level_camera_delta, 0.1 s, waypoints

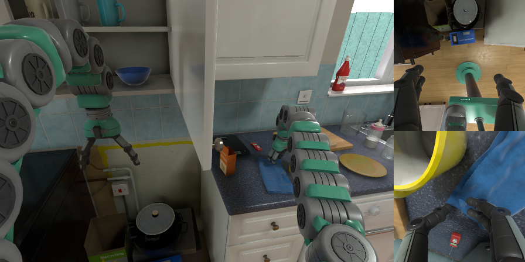R 398 592 853, 6 96 26, -82 20 -53, 27, tips 0 -23 146, 12 21 147, -12 22 146. L -255 360 501, 0 100 0, 100 0 7, 126, tips 0 75 145, 12 -74 147, -12 -74 147. Camera 1521, 0 46 89, 100 0 0

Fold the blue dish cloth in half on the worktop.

R516499511501500500501t500500500i500500500m500499500 L500500500
